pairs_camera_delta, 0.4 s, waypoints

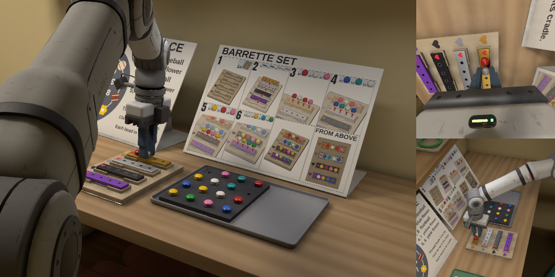R -140 29 1096, -8 95 31, 48 -23 84, 17. Camera 419, 8 -95 -31

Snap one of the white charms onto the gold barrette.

position x=-1 y=+11 z=+4 rotation rx=-0.5 ry=-0.1 rz=+0.1 grip=-17
